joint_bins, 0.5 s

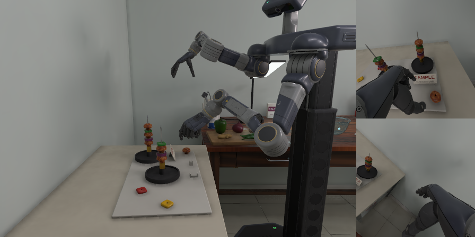R joints -18 108 68 100 -75 -103 -79, 451 -379 383, 0 0 -100, 100 0 0, 96, tips 15 -12 123, 21 106 124, 4 106 125, -13 107 122, -28 104 102. L joints 26 41 -82 106 6 -82 92, 476 -17 115, 13 -40 -91, -95 -30 0, 41, tips 15 -8 124, 15 -85 125, 6 -44 74, -10 -40 66, -22 -39 60. Torso joints 602. Base. Camera 633 1039 441, -10 -97 -22, -99 11 -2

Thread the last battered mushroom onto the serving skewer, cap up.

128 128 128 128 128 128 128 255 128 128 128 128 128 128 128 128 128 128 128 128 128 128 128 105 121 127 106 111 134 150 110 128 128 128 128 128 128 128 128 128 128 128 128 128 128 128 129 128 128 128
